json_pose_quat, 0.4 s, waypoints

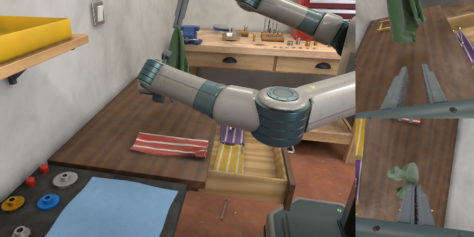R 742 -89 1151, 21 20 -96, 98 -2 21, 3. L 725 151 947, 7 -82 -57, -100 -3 -8, 30. Base. Camera 492 1058 1333, 19 -88 -45, -98 -21 1
{"right": {"position": [0.742, -0.089, 1.151], "rotation": [0.003, 0.700, 0.699, 0.146], "gripper": 0.003}, "left": {"position": [0.725, 0.151, 0.947], "rotation": [0.296, 0.625, -0.628, 0.356], "gripper": 0.030}, "base": [0.000, 0.000, 0.000]}

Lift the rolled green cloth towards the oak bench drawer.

{"right": {"gripper": 0.000}}
